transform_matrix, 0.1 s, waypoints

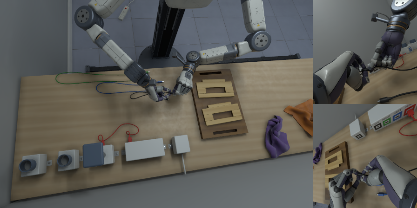R 542 -148 114, -17 90 -41, 75 -15 -64, 0, tips 15 38 125, 16 57 126, 6 44 74, -10 40 66, -22 39 60. L 557 -126 109, 61 -52 -61, -62 17 -77, 1, tips 17 -34 106, 19 -56 108, 7 -45 63, -10 -43 56, -22 -42 51. Base. Camera 826 -351 907, -28 16 -95, 13 98 13
right matrix: 0.637 0.753 -0.167 0.542 0.415 -0.151 0.897 -0.148 0.650 -0.641 -0.408 0.114; gripper: 0.000; thumb: 0.015 0.038 0.125; index: 0.016 0.057 0.126; middle: 0.006 0.044 0.074; ring: -0.010 0.040 0.066; little: -0.022 0.039 0.060
left matrix: -0.496 -0.621 0.606 0.557 -0.840 0.167 -0.516 -0.126 0.219 -0.766 -0.605 0.109; gripper: 0.001; thumb: 0.017 -0.034 0.106; index: 0.019 -0.056 0.108; middle: 0.007 -0.045 0.063; ring: -0.010 -0.043 0.056; little: -0.022 -0.042 0.051
base: 0.000 0.000 0.000

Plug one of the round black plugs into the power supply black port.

right matrix: 0.636 0.754 -0.168 0.542 0.418 -0.153 0.895 -0.148 0.649 -0.639 -0.412 0.114; thumb: 0.016 0.046 0.122; index: 0.017 0.049 0.124; middle: 0.006 0.044 0.069; ring: -0.010 0.040 0.061; little: -0.021 0.039 0.056
left matrix: -0.496 -0.621 0.606 0.557 -0.840 0.167 -0.516 -0.126 0.219 -0.765 -0.605 0.109; gripper: 0.000; thumb: 0.018 -0.042 0.102; index: 0.020 -0.049 0.104; middle: 0.007 -0.045 0.064; ring: -0.010 -0.042 0.057
